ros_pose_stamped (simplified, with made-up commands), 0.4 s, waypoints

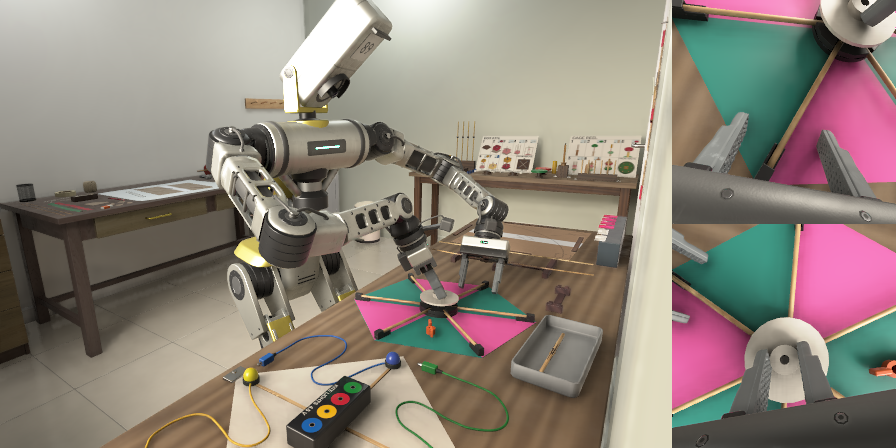R 371 90 49, 34 33 -88, 70 -71 0, 27. L 378 242 16, 18 -57 -80, -95 -30 0, 69. Base. Camera 877 -643 419, -74 63 -24, 66 75 -3
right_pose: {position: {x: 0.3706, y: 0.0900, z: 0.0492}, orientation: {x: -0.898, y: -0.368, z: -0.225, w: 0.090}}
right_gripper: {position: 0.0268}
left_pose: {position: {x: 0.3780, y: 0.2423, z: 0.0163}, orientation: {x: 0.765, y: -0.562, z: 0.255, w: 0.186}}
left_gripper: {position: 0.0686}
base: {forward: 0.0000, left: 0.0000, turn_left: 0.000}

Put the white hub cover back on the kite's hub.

right_pose: {position: {x: 0.3714, y: 0.0905, z: 0.0382}, orientation: {x: -0.898, y: -0.368, z: -0.223, w: 0.090}}
right_gripper: {position: 0.0187}
left_pose: {position: {x: 0.3769, y: 0.2420, z: 0.0044}, orientation: {x: 0.766, y: -0.563, z: 0.249, w: 0.182}}
left_gripper: {position: 0.0684}
base: {forward: 0.0001, left: 0.0000, turn_left: 0.000}
